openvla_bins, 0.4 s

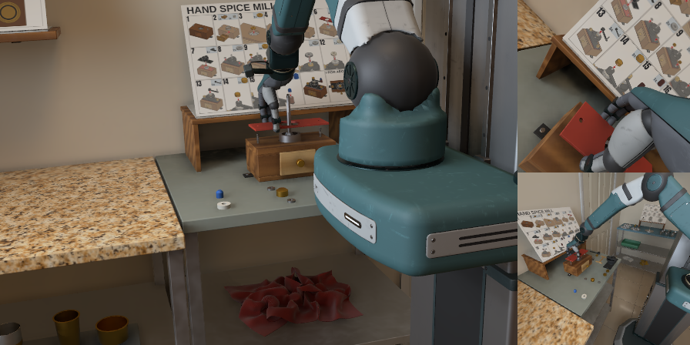R 30 -116 1503, 8 95 29, -25 -26 93, 61, tips 15 8 124, 21 84 125, 4 84 125. Base. Camera 1273, -5 -96 -28

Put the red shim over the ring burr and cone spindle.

128 129 129 128 129 129 121 128 128 128 128 128 128 128 128 128 128 128 128
